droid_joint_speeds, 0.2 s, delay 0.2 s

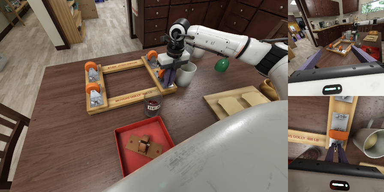R joints 68 61 -68 96 -100 94 42, 470 -360 68, 0 0 -100, -16 -99 0, 15. L joints 10 45 37 101 -64 92 -47, 435 345 308, 48 -86 -17, -87 -48 -1, 128. Torso joints 290. Base. Head -29 50. Camera 137 -37 504, 56 -30 -77, -48 -88 0

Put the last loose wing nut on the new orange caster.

[0.00, 0.00, 0.00, 0.00, 0.00, 0.00, 0.00, 0.64, 0.00, 0.00, 0.00, 0.00, 0.00, 0.00, 0.00, 0.00, 0.000, 0.000, 0.000, 0.00, 0.00, 0.00]
